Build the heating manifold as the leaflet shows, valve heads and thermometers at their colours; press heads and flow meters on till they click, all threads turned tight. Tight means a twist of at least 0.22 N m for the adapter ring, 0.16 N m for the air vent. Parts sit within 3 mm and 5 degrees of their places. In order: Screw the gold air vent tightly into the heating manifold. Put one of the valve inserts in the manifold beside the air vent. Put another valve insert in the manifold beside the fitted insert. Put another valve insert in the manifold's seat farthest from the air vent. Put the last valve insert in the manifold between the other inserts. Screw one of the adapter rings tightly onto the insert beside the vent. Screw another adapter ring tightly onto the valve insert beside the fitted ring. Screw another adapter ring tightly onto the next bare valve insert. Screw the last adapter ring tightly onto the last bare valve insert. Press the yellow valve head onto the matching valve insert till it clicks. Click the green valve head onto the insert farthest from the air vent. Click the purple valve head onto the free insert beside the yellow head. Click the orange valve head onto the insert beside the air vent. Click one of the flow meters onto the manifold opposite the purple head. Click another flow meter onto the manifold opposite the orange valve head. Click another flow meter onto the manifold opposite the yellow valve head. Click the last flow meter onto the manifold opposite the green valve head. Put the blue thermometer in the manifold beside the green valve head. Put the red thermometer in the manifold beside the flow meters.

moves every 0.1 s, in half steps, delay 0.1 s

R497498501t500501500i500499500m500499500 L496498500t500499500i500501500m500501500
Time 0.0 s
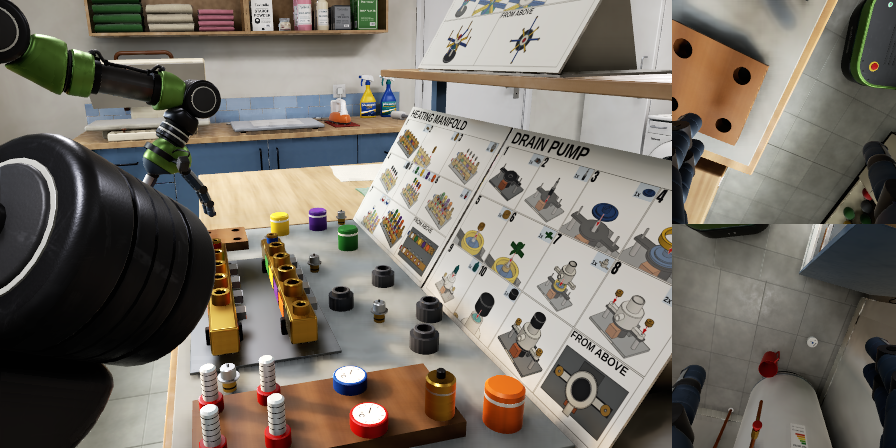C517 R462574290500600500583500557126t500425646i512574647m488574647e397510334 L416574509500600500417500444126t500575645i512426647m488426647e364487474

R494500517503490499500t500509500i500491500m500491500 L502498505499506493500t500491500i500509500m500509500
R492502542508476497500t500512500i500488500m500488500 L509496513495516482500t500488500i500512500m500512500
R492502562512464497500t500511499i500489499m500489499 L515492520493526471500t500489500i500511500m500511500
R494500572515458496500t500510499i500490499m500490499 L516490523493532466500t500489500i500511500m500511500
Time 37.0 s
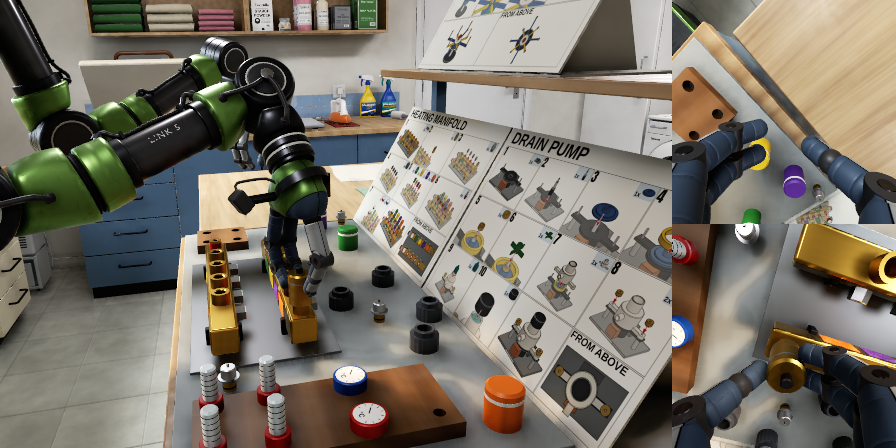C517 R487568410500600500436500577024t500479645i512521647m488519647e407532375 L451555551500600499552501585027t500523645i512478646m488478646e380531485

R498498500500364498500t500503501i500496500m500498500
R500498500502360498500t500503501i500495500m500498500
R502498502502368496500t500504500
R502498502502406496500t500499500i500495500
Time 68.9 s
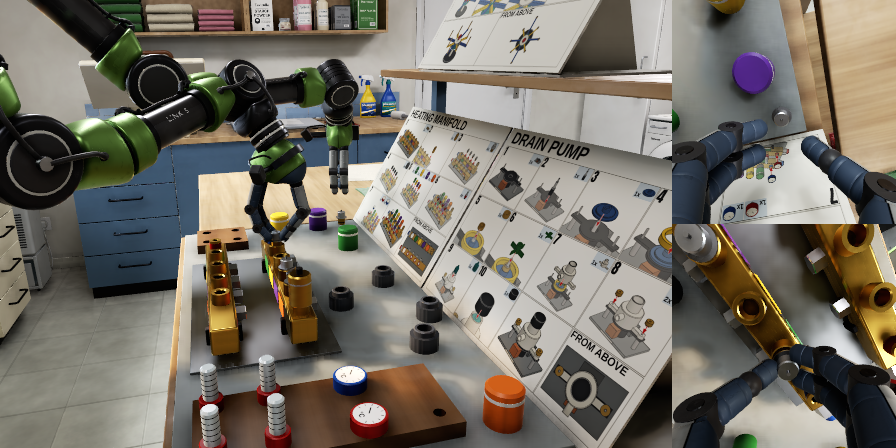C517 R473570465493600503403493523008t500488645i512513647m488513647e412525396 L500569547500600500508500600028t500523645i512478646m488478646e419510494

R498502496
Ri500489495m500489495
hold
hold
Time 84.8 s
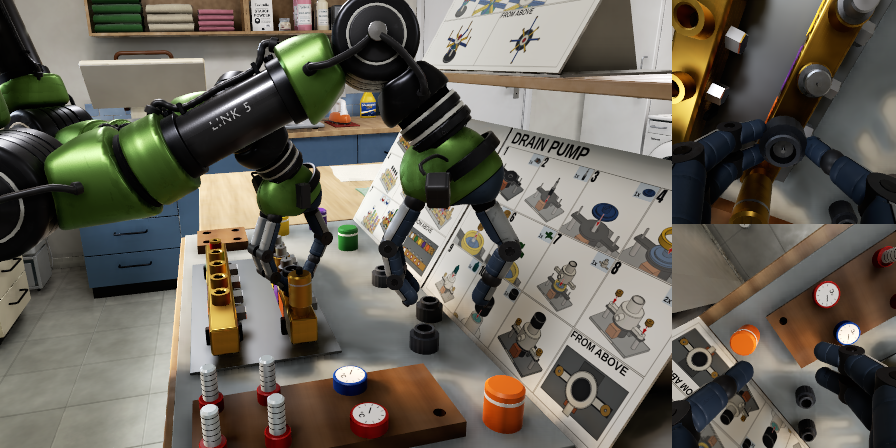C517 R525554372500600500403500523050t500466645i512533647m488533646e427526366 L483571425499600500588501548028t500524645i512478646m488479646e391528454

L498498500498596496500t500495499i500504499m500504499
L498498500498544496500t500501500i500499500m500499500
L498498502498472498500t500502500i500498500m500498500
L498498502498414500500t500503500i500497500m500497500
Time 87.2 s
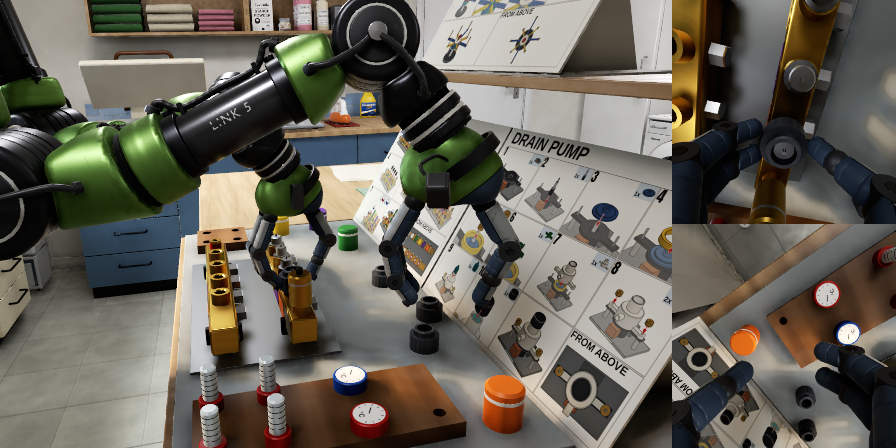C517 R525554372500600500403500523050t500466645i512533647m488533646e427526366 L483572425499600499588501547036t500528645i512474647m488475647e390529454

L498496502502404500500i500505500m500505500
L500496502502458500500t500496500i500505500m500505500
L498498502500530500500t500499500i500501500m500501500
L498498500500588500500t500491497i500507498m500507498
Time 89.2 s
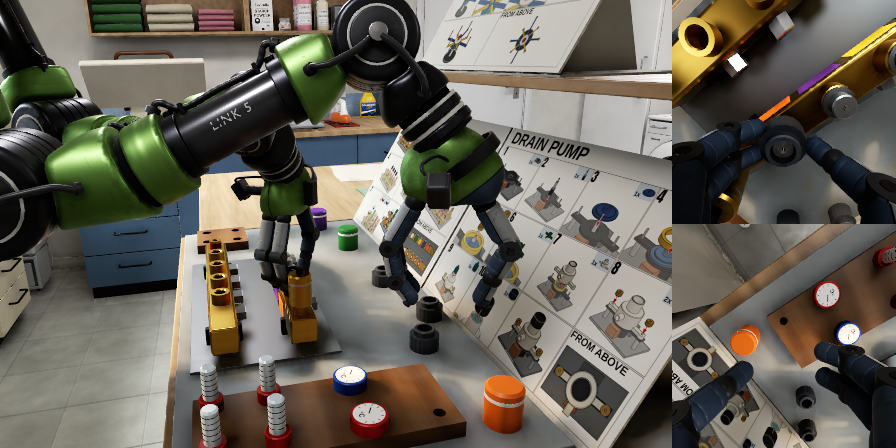C517 R525554371500600500403500523050t500466645i512533647m488533646e427526366 L483571425501600500546500589032t500526646i512477647m488477647e397525449

L498500502500624500500t500481494i500513496m500514495
L498500500500638498500t500476491i500517494m500518494
L498498500500642498500i500517494m500517494
L498498500500636498500t500483494i500513496m500513496
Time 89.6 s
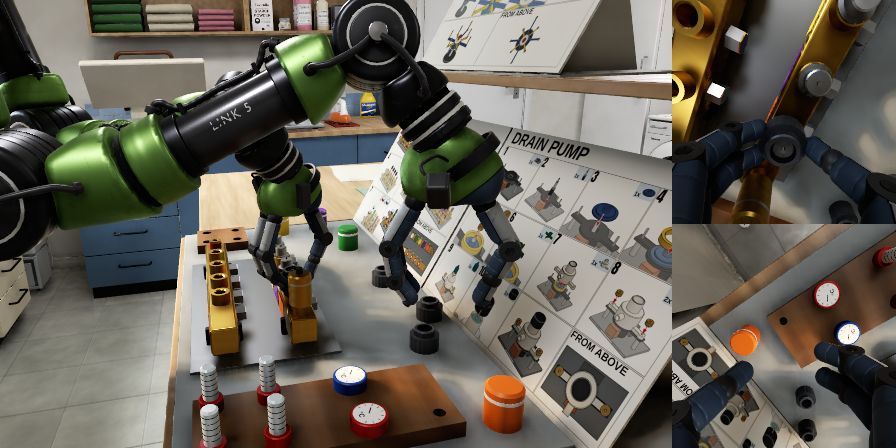C517 R525554372500600500403500523050t500466645i512533647m488533646e427526366 L483572425499600500588501548028t500524645i512478646m488479646e391528454

L498498502498596496500t500494499i500504499m500504499
L500498502t500501500i500499500m500499500
Lt500503500i500498500m500498500
Lt500504500i500497500m500497500
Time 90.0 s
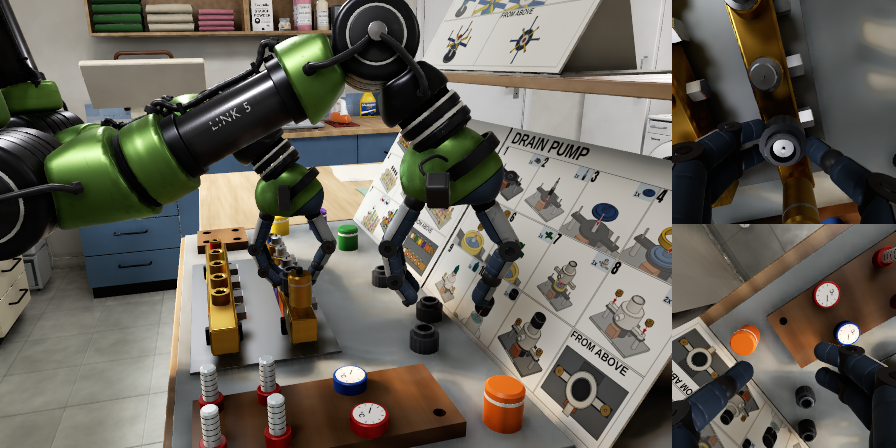C517 R525554371500600500403500523050t500466645i512533647m488533646e427526366 L483571425500600500599500489031t500525645i512476647m488478647e386531458

L498498502500502500500
Lt500501500m500498500
hold
hold
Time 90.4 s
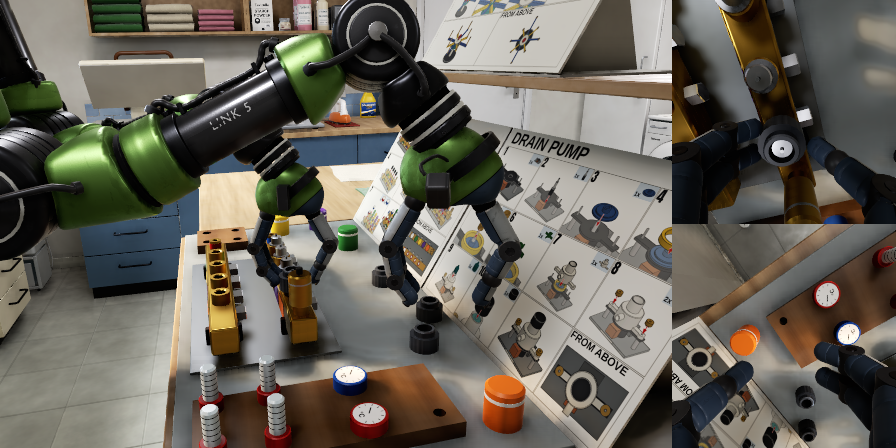C517 R525554372500600500403500523050t500466645i512533647m488533646e427526366 L483571425500600500599500487037t500528645i512474647m488475647e386531458

L496498502500454500500
L496498502500408500500i500499500m500498500
L498498502500370500500
L500498500500360498500
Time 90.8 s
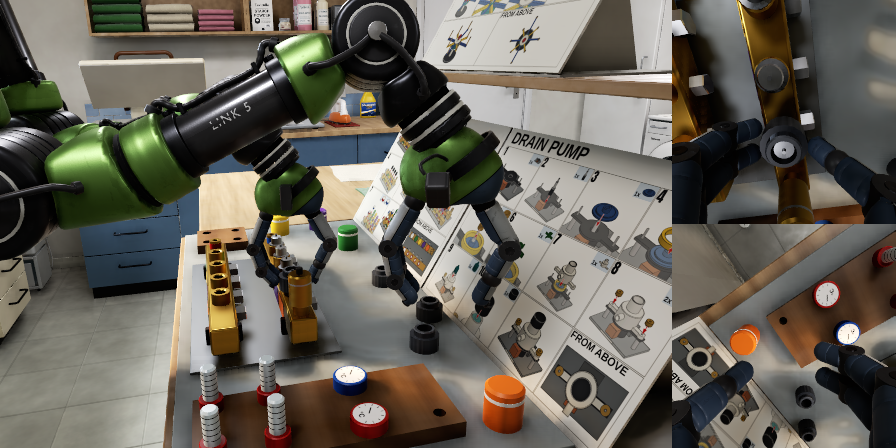C517 R525554372500600500403500523050t500466645i512533647m488533646e427526366 L483571425499600500600501508037t500528645i512474647m488474647e387530457

L500496502500358498500
L500496502502366498500t500496500i500504500m500505500
L498496502502404500500i500505500m500506500
L498496502502456500500t500496500i500505500m500506500
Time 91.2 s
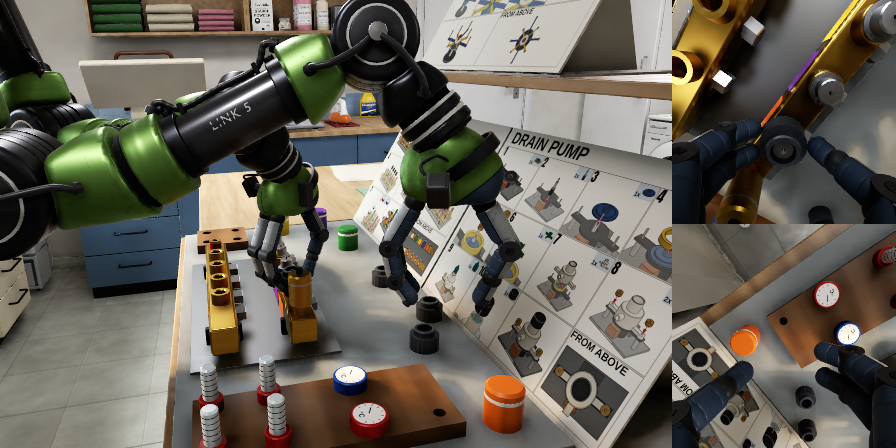C517 R525554371500600500403500523050t500466645i512533647m488533646e427526366 L483571425501600499556500583034t500526645i512475647m488475647e397525450

L498498502502530502500t500501500i500505500m500502500
L498498502500588500500t500493498i500505498m500507498
L498500502500624500500t500484494i500511496m500513495
L498498502500638498500t500477491i500516494m500517494
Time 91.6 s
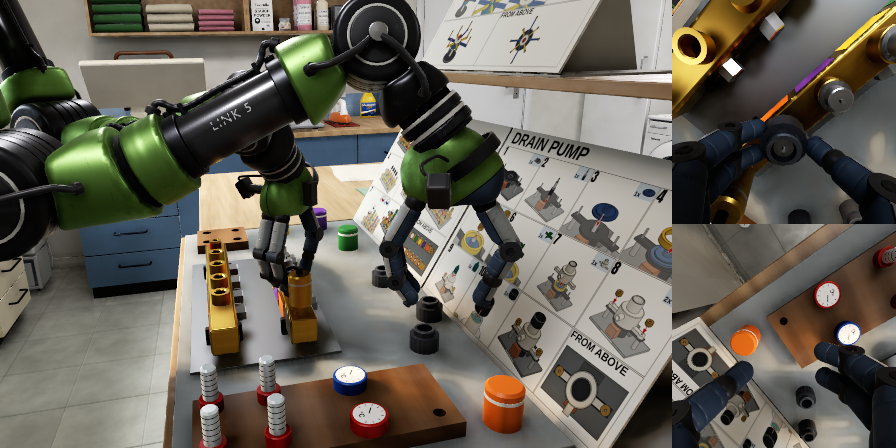C517 R525554371500600500403500523050t500466645i512533647m488533646e427526366 L483571425499600500569501572030t500525645i512478646m488478647e393527452

L498498500500642498500
L498498498500636498500t500484495i500511497m500513496
L500496500498596496500t500495499i500504499m500504499
L500496500498544496500t500501500i500499500m500499500
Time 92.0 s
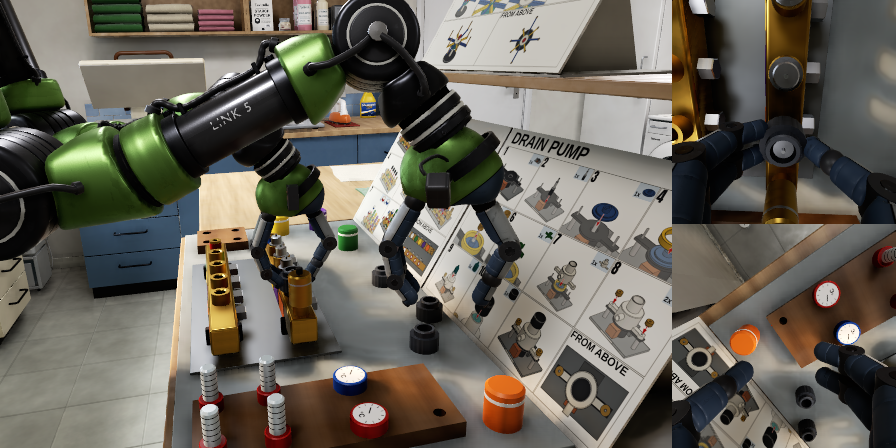C517 R525554372500600500403500523050t500466645i512533647m488533646e427526366 L483571425499600501600501501028t500524644i512479646m488478646e386530458

L498498500498470498500t500503500i500498500m500498500
L498498502500414500500t500503500i500497500m500498500
L498498502500376500500i500498500
L500498502500362500500m500499500
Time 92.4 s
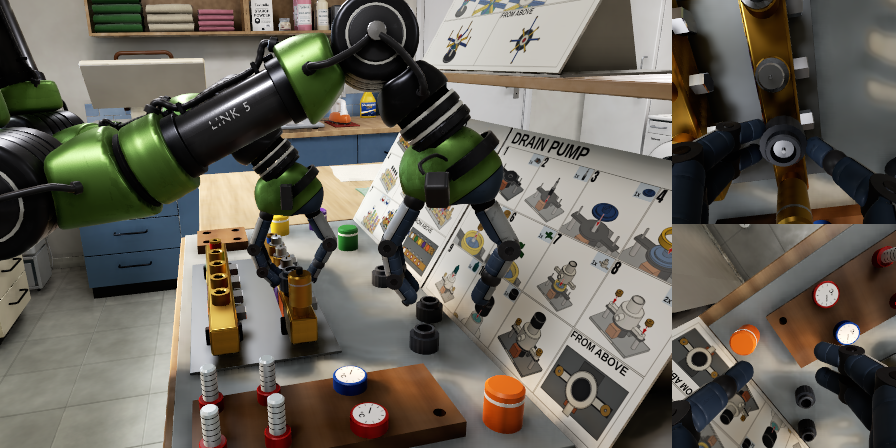C517 R525554372500600500403500523050t500466645i512533647m488533646e427526366 L483571425499600500600501509033t500526645i512476646m488476647e387530457

L498498502500358498500i500499500m500498500
L498498502502364498500t500502501i500503501m500505500
L498496502502404498500i500504501
L498496502502456500500i500505500
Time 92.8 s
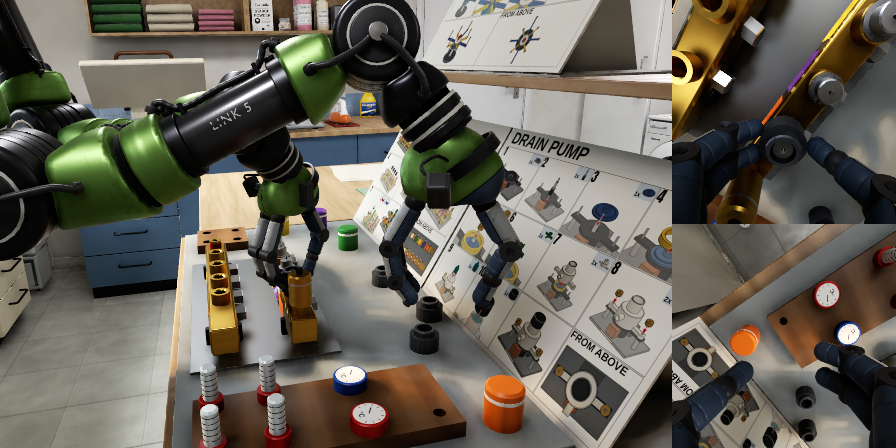C517 R525554371500600500403500523050t500466645i512533647m488533646e427526366 L483571425500600499563501578035t500528645i512475646m488475647e395526451

L498498502502530500500t500498499i500502499m500502499
L498500502500588502500t500490497i500507497m500507497
L498500502500626500500t500483494i500513495m500513495
L498498502500640500500t500479493i500517494m500516494
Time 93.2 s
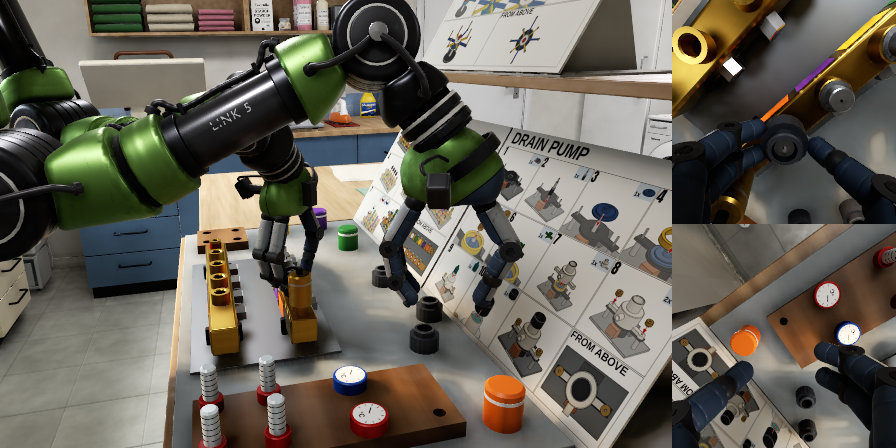C517 R525554371500600500403500523050t500466645i512533647m488533646e427526366 L483571425500600500562500578031t500526645i512477647m488479646e395526451

L498498502500642498500i500517494
L500496502500636498500t500486496i500513496m500512497
L500496502498596496500t500495499i500504499m500504499
L500496502498544496500t500501500i500499500m500499500
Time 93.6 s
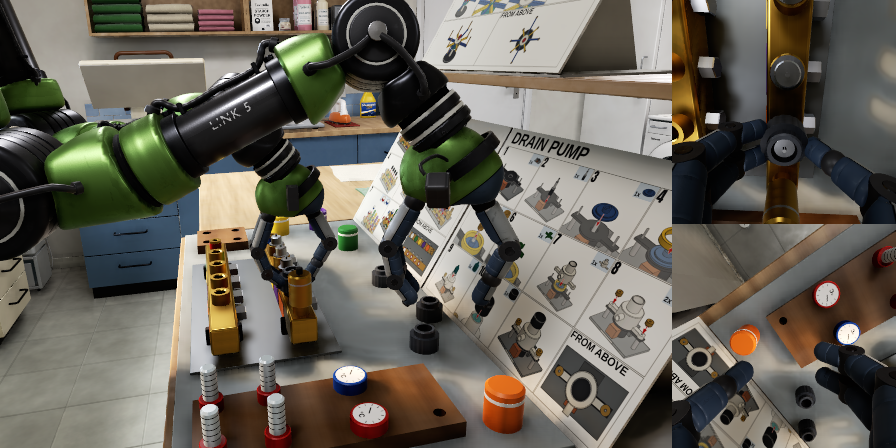C517 R525554372500600500403500523050t500466645i512533647m488533646e427526366 L483572425499600501600501501028t500524644i512478646m488480646e387530458

L500498502498472498500t500503500i500498500m500498500
L500498504500414500500
L498498502500378500500
L498498502500362498500
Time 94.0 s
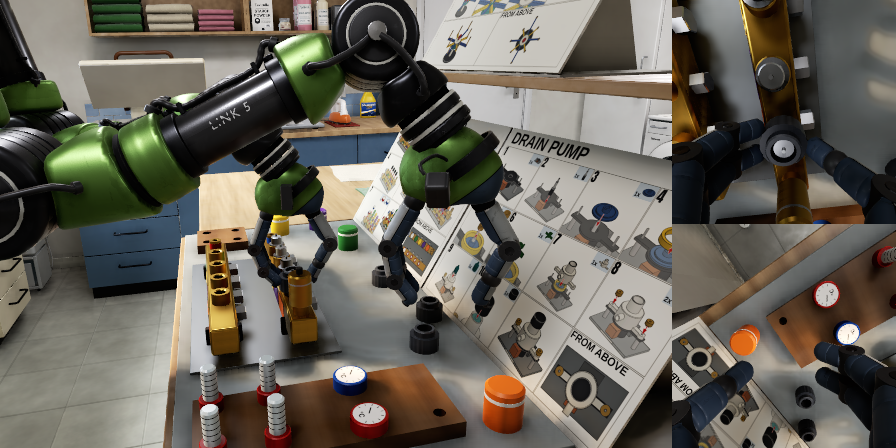C517 R525554372500600500403500523050t500466645i512533647m488533646e427526366 L483571425499600500600501509033t500527644i512476646m488477646e387530457

L498498502502358498500m500501499
L500498502502364498500t500499501i500504500m500499500
L500496502502404500500t500498501i500505500
L498498502502458500500t500498501
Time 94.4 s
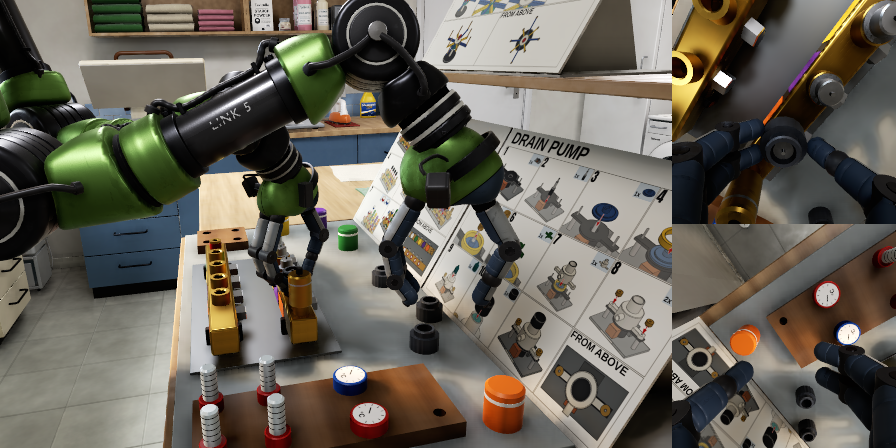C517 R525554371500600500403500523050t500466645i512533647m488533646e427526366 L483571425500600499563501578034t500527644i512476646m488476646e395526451

L498498502500530500500t500500501i500499500
L498498500500588500500t500494499i500507498m500505499
L498500500500624500500t500485495i500513496m500512497
L498498500500638500500t500479492i500519494m500517495
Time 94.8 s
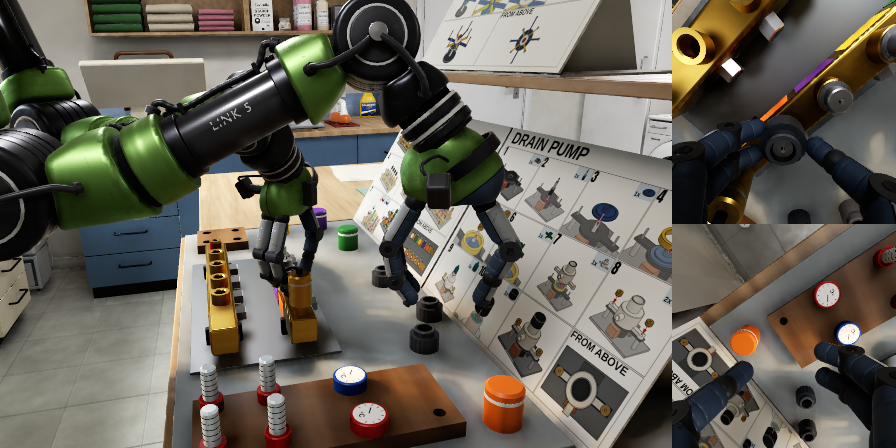C517 R525554371500600500403500523050t500466645i512533647m488533646e427526366 L483571425500600500562500578032t500526645i512477647m488477646e395526451

L498498500500642498500i500518494m500514495
L498498500500636498500t500484495i500515496m500511497
L500498500498596496500t500495499i500505499m500503499
L500498502498544496500t500501500i500499500m500498500
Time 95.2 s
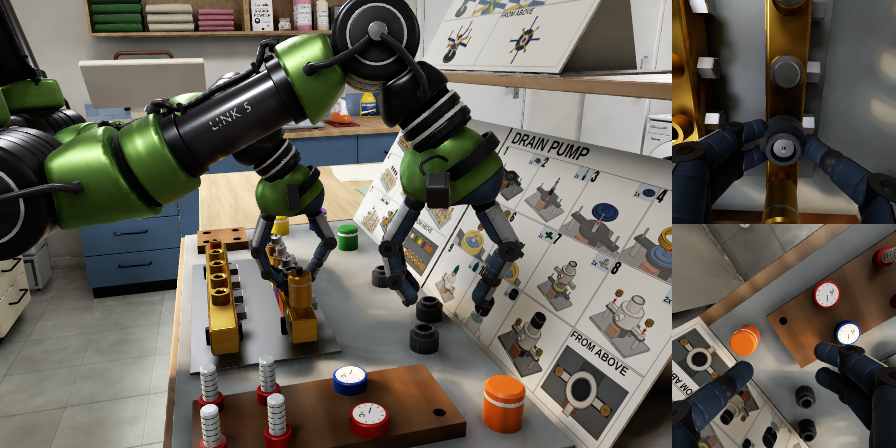C517 R525554372500600500403500523050t500466645i512533647m488533646e427526366 L483571425499600501600501501028t500524644i512478647m488480646e387530458

L498498502498472498500t500503500i500498500m500497500
L498500502500414500500t500503500i500497500m500497500
L498500502500376500500
L498498502500362500500t500501500
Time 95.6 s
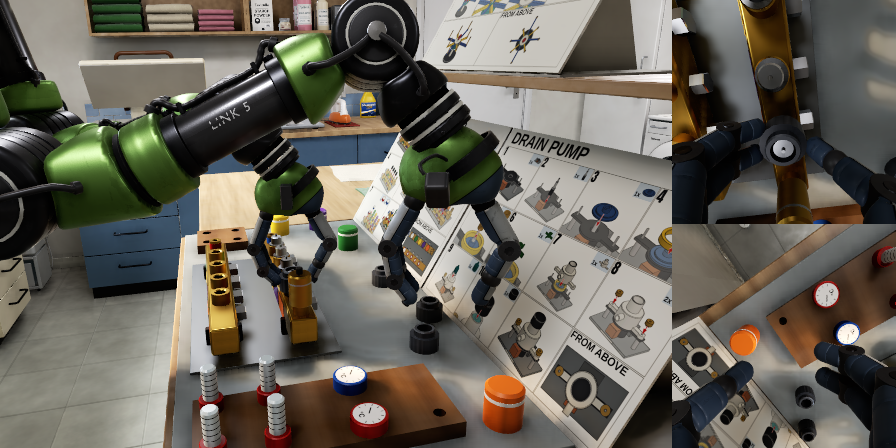C517 R525554372500600500403500523050t500466645i512533647m488533646e427526366 L483571425500600500600500509034t500527645i512476647m488476646e387530457

L498496502500358498500i500498499m500498500
L498496502502364498500t500497501i500506500m500503501
L498496502502404498500i500506500
L498498502502456500500t500496500m500504500
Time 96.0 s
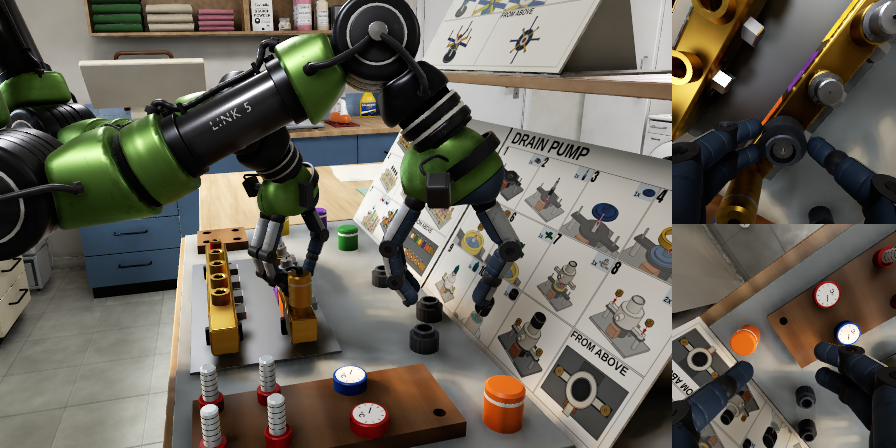C517 R525554371500600500403500523050t500466645i512533647m488533646e427526366 L483571425500600499563501578035t500527645i512475647m488475646e395526451

L498498502500530502500t500499500i500500499m500502500
L498500500500588502500t500492498i500508498m500507498
L498500500500626500500t500484494i500514495m500513496
L498498500500638498500t500480493i500517495m500515495
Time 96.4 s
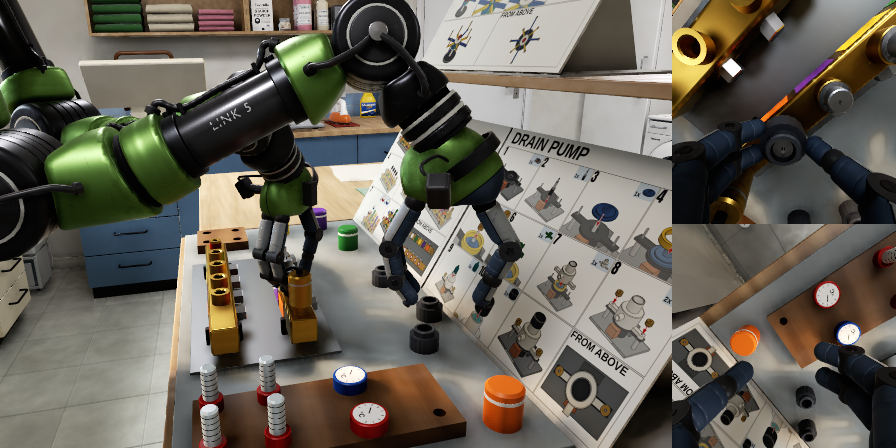C517 R525554371500600500403500523050t500466645i512533647m488533646e427526366 L483571425500600500562501578030t500525646i512477647m488477647e395526451

L498498500500642498500t500479492i500517494m500516495
L500498498500634498500t500484494i500513496m500513496
L500498498498596496500t500494499i500504499m500504499
L500498500498542496500t500501500i500499500m500499500
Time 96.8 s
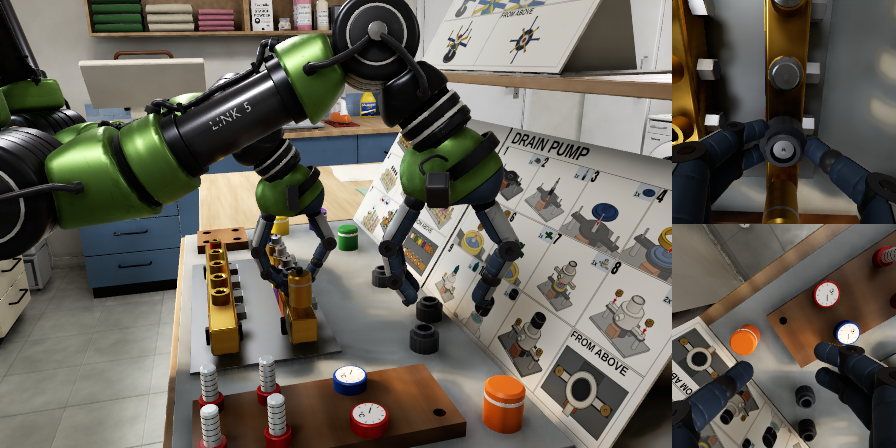C517 R525554372500600500403500523050t500466645i512533647m488533646e427526366 L483572425499600501600501509028t500524645i512479646m488479646e387530457

L498498500498470498500t500503500i500498500m500498500
L498498502500412500500t500504500i500497500m500497500
L498498502500376500500
L498498502500362498500m500498500
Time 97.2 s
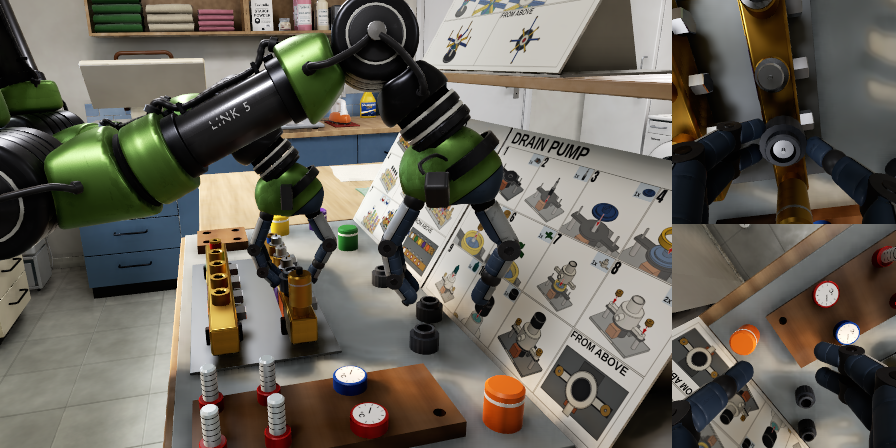C517 R525554372500600500403500523050t500466645i512533647m488533646e427526366 L483571425499600500600501509033t500527645i512476647m488475647e387530457

L498498502500358498500i500497500m500498500
L498498502502364498500t500496501i500505500m500505500
L498496502502402500500
L498496502502456500500t500495500
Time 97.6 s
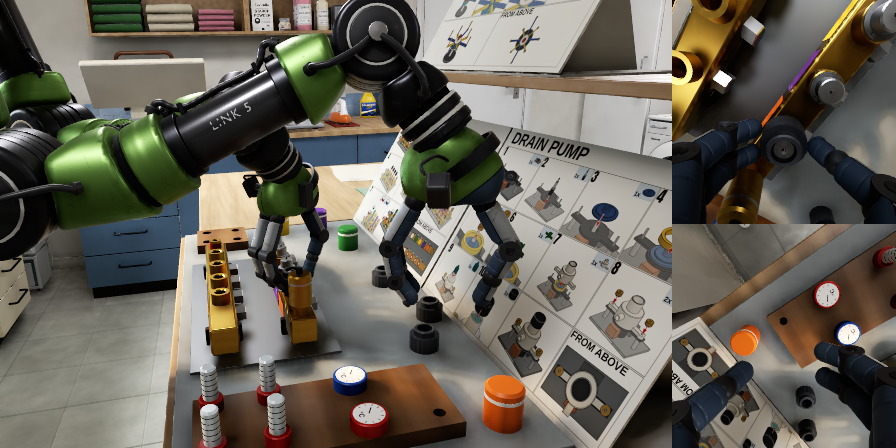C517 R525554371500600500403500523050t500466645i512533647m488533646e427526366 L483572425501600499556500583033t500526646i512476647m488476647e397525450

L498498502502530500500t500500499i500500499m500506500
L498498502500588500500t500494498i500505498m500504499
L498498502500624500500t500485495i500512496m500510496
L498498502500638500500t500477492i500519494m500514494
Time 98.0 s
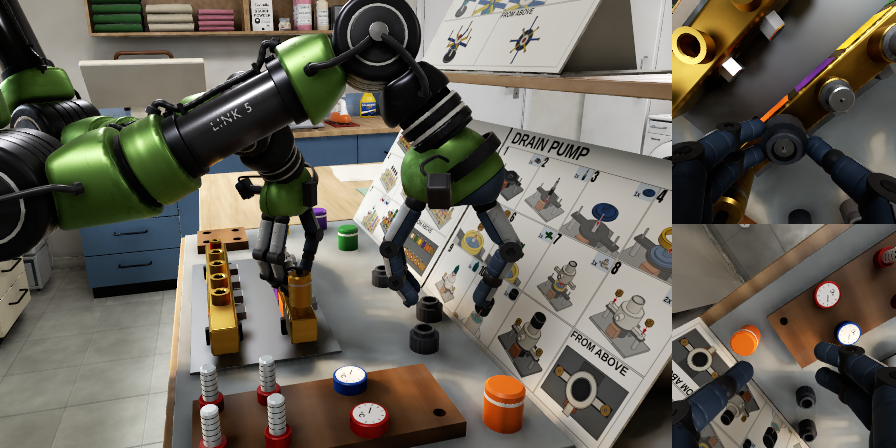C517 R525554371500600500403500523050t500466645i512533647m488533646e427526366 L483571425500600500562500578030t500526645i512477647m488479647e395526451

L498498502500642498500t500476491i500519494m500516494
L498498500500636498500t500483494i500515495m500512496
L500498502500596496500t500495499i500505499m500504499
L500498502t500501500i500499500m500499500
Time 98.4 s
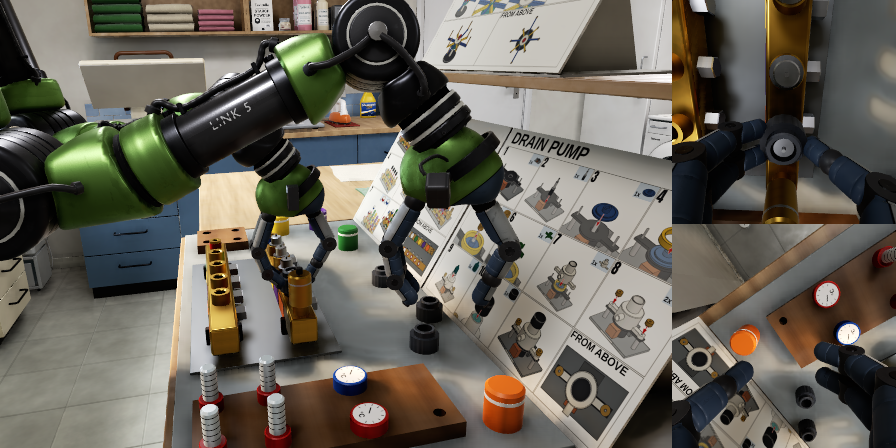C517 R525554372500600500403500523050t500466645i512533647m488533646e427526366 L483572425499600500600501501027t500523645i512478647m488480646e387530458

L500498502498518498500t500503500i500498500m500498500
Lt500504500i500497500m500497500
Lt500504500m500497500
Lt500501500
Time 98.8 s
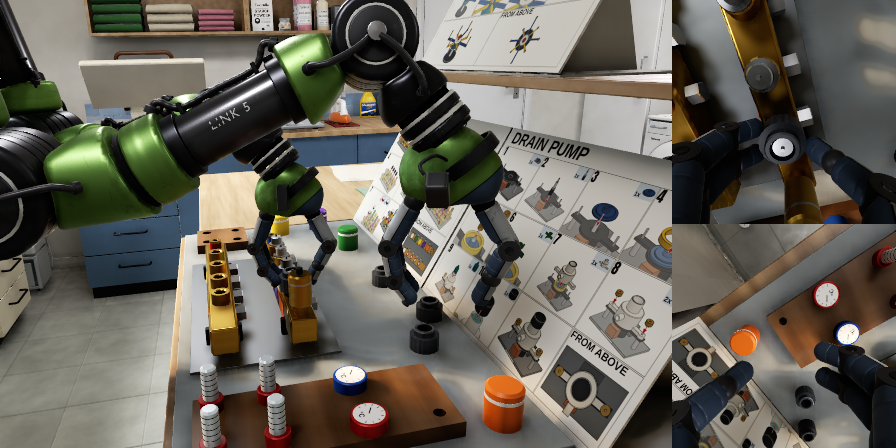C517 R525554371500600500403500523050t500466645i512533647m488533646e427526366 L483571425500600500599500488034t500527645i512474647m488476647e386531458

hold
hold
L496498502500454500500
L496498502500408500500
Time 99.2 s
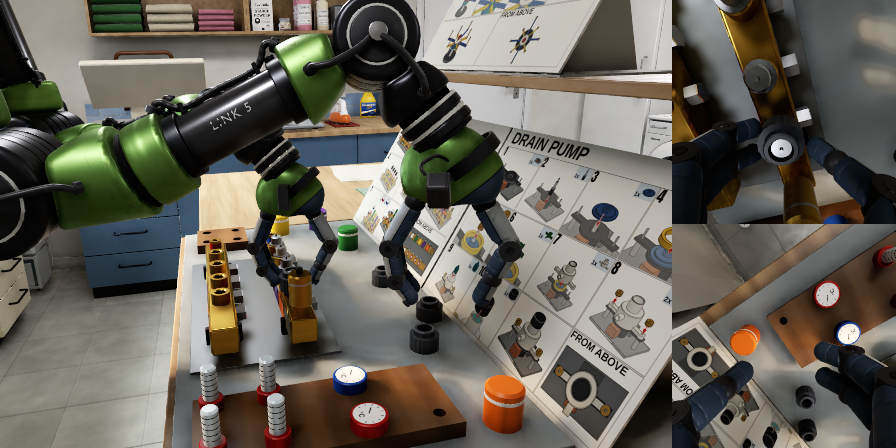C517 R525554372500600500403500523050t500466645i512533647m488533646e427526366 L483571425500600500599500488036t500527645i512473647m488475647e386531458

L498498502500372500500m500498500
L498498500500360498500t500501500
L498498502502358498500
L498496502502364498500t500496501i500505500m500505500
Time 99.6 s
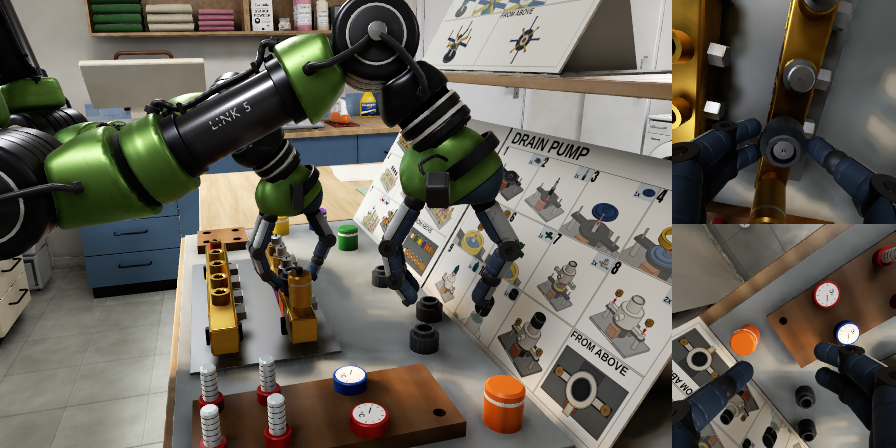C517 R525554372500600500403500523050t500466645i512533647m488533646e427526366 L483572425499600499589501546037t500528645i512473647m488474647e390529454

L500496502502404500500i500506500
L500496502502456500500t500495500i500506500m500505500
L498498502500530502500t500501500i500501500m500505500
L498500500500588500500t500494498i500505498m500504499
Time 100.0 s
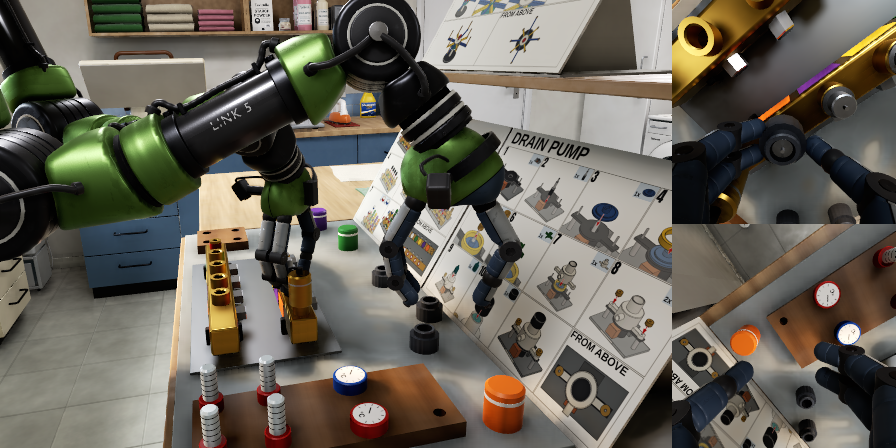C517 R525554371500600500403500523050t500466645i512533647m488533646e427526366 L483571425501600500546500589032t500525646i512477647m488477647e398525449

L498500500500624500500t500484495i500512496m500510497
L498500502500638498500t500476491i500518494m500514495
L498498502500644498500t500476490i500518493m500515494
L498498500500636498500t500483493i500514495m500511496
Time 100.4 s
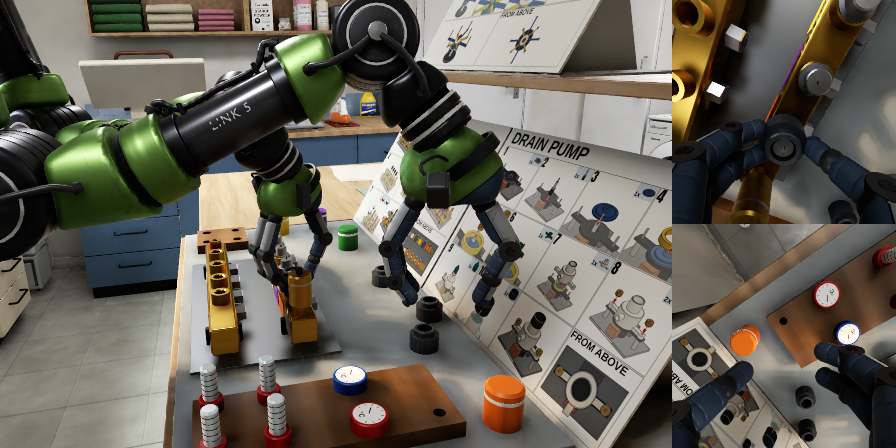C517 R525554371500600500403500523050t500466645i512533647m488533646e427526366 L483571425499600500587501549028t500523645i512478647m488480646e391528454

L498498502500596496500t500495499i500505499m500504499
L498498502498544496500t500502500i500499500m500499500
L498498502498472498500t500503500i500498500m500498500
L498498504500414500500t500504500i500497500m500497500
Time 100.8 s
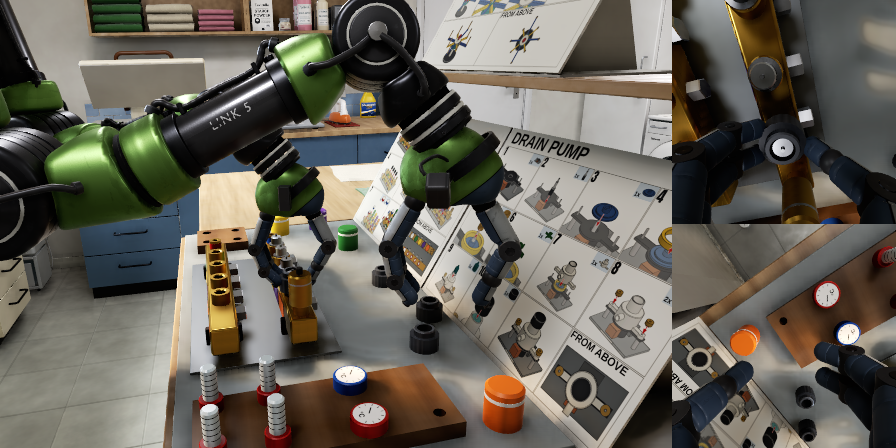C517 R525554371500600500403500523050t500466645i512533647m488533646e427526366 L483571425500600500600500490029t500524645i512477647m488479646e386530458

L498498504500376500500t500503500i500496500m500496500
L498498502500362498500t500502500i500497500
L498498502500358498500t500501500m500497500
L498496502502366498500t500496500i500505500m500504500
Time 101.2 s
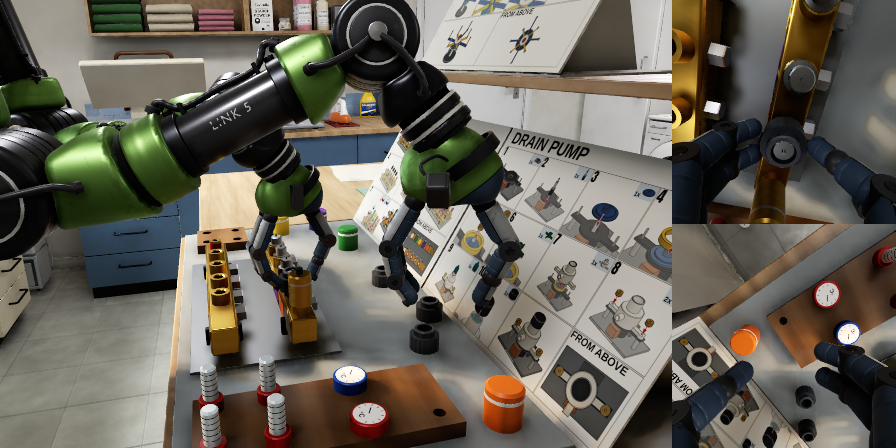C517 R525554372500600500403500523050t500466645i512533647m488533646e427526366 L483572425500600499583501556038t500529645i512473647m488474646e392528453

L498496502502404500500
L498496502502458500500t500495500i500506500
L498498502502530500500t500495500i500506500m500499500
L498500500500588500500t500496499i500504499m500504499
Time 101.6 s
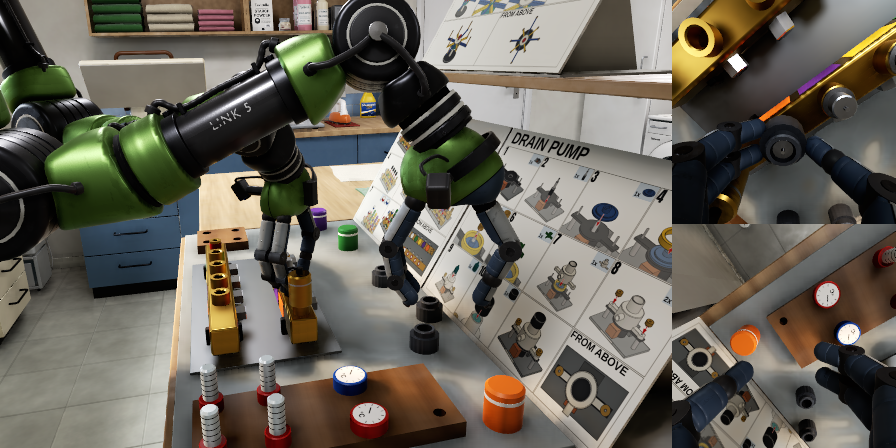C517 R525554371500600500403500523050t500466645i512533647m488533646e427526366 L483571425501600500546500589031t500525645i512477647m488476647e397525449

L498500500500624500500t500489496i500510497m500510497
L498498500500638500500t500483494i500514495m500515496
L500498500500642498500t500481493i500514495m500514496
L500498498500634498500t500485495i500511496m500511497
